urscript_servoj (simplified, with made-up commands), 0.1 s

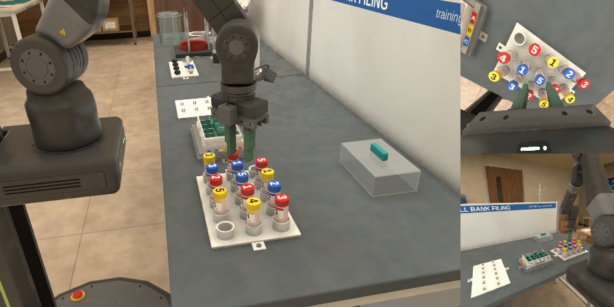R joints 15 39 106 1 35 -54, 428 -160 125, 0 1 -100, 63 -78 -1, 35. Torso joints 525. Base. Camera 288 -889 502, 14 88 -46, 98 -18 -3
servoj([0.2542, 0.6739, 1.8526, 0.0197, 0.6154, -0.9480])
rq_move(173)
set_torso([0.525])
set_base([0.000, 0.000, 0.0000])

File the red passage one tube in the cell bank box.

servoj([0.3482, 0.7127, 1.8028, 0.0073, 0.6249, -1.1100])
set_base([0.000, 0.000, -0.0001])
